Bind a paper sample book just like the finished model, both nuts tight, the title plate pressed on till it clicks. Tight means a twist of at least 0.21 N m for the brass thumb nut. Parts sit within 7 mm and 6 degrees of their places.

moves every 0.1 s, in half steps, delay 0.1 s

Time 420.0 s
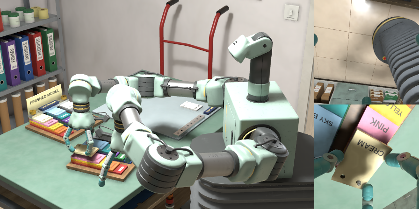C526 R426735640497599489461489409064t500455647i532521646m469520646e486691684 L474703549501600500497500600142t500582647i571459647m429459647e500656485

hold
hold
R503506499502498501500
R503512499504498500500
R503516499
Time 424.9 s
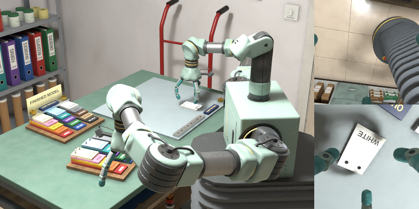C526 R533739761497600496443495418086t500449646i544526647m456526646e596673730 L474703549501600500497500600142t500582647i571459647m429459647e500657485

R502552496
R501546498
R503530499
R503516497
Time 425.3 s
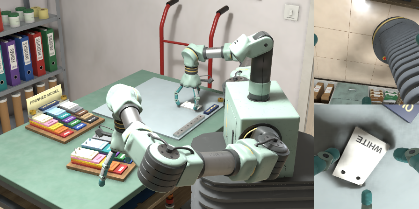C526 R533748761497600496443495418086t500449646i544526647m456526646e595676731 L474703549501600500497500600142t500582647i571459647m429459647e500657485

R503504497
hold
hold
Rt500505500i496498500m504498500
Rt500512500i490494500m510494500
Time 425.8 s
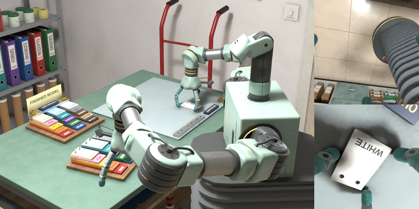C526 R533749761497600496443495418086t500449646i544525647m456526646e596676731 L474703549501600500497500600142t500582647i571459647m429459647e500657485

Rt500512500i490494500m510494500
Rt500511500i490494500m510494500
Rt500502500i498498500m502498500
Rt500505499i495496499m505496499
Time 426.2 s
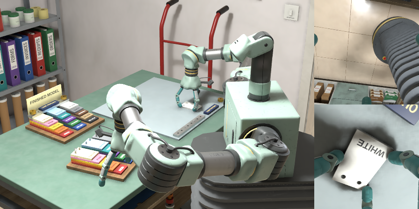C526 R533749761497600496443495418069t500455647i535522647m465522647e596676731 L474703549501600500497500600142t500582647i571459647m429459647e500657485

Rt500507498i494495498m506495498
Rt500511498i491493497m509493497
Rm508494498
Ri494494499
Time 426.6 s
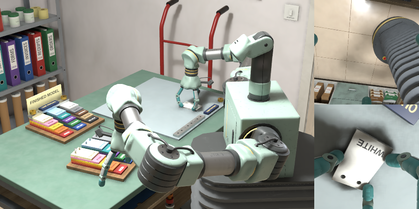C526 R533749761497600496443495418062t500455646i530521645m470521645e596676731 L474703549501600500497500600142t500582647i571459647m429459647e499657485

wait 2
R501494498t500510499i497495500m502495500
R501484498t500509499i498495500m501495500
R501462498i499495500m500495500
R503436499t500508499i499496499m500496499
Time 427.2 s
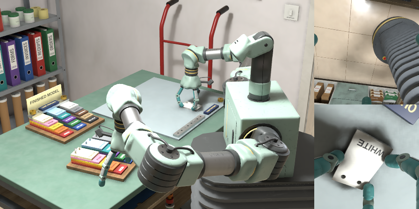C526 R532748761497600496443495418062t500456647i530521646m470521646e596675731 L474703549501600500497500600142t500582647i571459647m429459647e499657485

R503416497t500507499e503478497
R499408493500498500500i500496499e499476497
R480412476e486482503
R456422455500496500500m499497500e474484506
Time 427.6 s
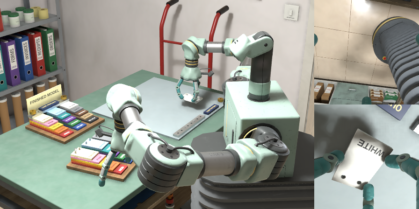C526 R532734761497600496443495418062t500456647i530521646m470521645e596671730 L474703549500600500497500600142t500582647i571459647m429459647e500657485

R421448425497494501500
R400474403497492501500
R384492388497492501500
R382496385499492502500
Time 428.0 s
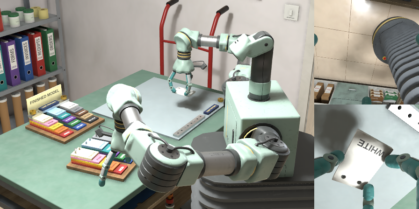C526 R518726748497600495446494416062t500456647i530521646m470521646e586671733 L474703549501600500497500600142t500582647i571459647m429459647e499656485

R382496385499492502500
R383496386497492501500
R383496386497492501500
R382498385497494501500
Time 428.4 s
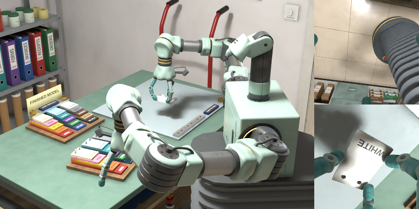C526 R497726728497600494450493414062t500456647i530521646m470521646e566677735 L474703549501600500497500600142t500582647i571459647m429459647e500656485

R382498385499492502500
R382498385499492502500
R382496385499492502500e349534458
R383496386497492501500
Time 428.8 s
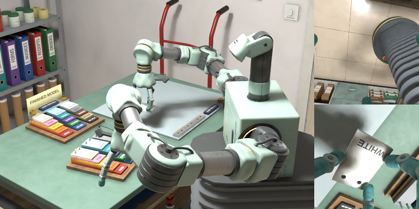C526 R476726709497600493454493411062t500456647i530521646m470521646e540685731 L474703549501600500497500600142t500582647i571459647m429459647e500656485

R383494386497492501500
R383494386499492502500
R386496389499494502500
R394500397498494504500
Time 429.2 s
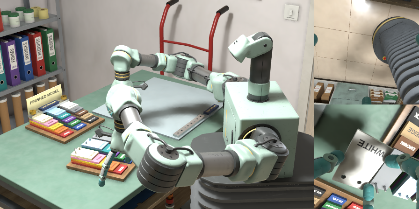C526 R455726689497600492458491409063t500456647i530521646m470521646e516687719 L474703549501600500497500600142t500582647i571459647m429459647e500656485

R423512424
R457524453499496502500
R486522481
hold
